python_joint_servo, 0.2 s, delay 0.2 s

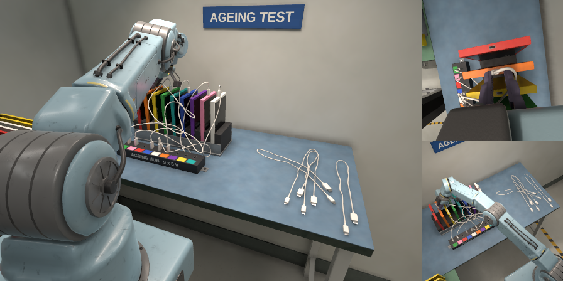R joints -16 69 12 32 -1 82 -102, 739 342 1032, -1 57 -82, 100 2 0, 19. Torso joints 593. Camera -77 -248 1271, 82 34 -45, 38 -92 0
arm.servo_j([-0.276, 1.212, 0.218, 0.555, -0.011, 1.425, -1.773])
arm.gripper.move(0.019)
torso.move(0.593)

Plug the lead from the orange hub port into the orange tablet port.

arm.servo_j([-0.255, 1.161, 0.217, 0.601, -0.017, 1.439, -1.780])
